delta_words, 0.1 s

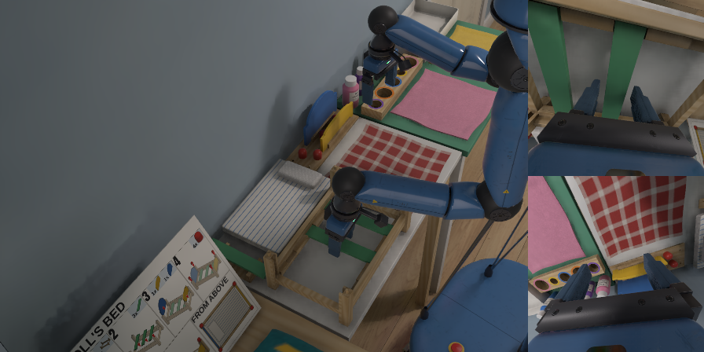R 221 1125 1379, 0 100 0, -69 0 -73, 94. L 80 1252 956, -7 100 5, -55 0 -84, 56. Base. Camera 1312, -6 72 69, 100 9 0

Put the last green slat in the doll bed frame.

R right 0 L left 3 up 4 away 2 tipaway 0 B500500500
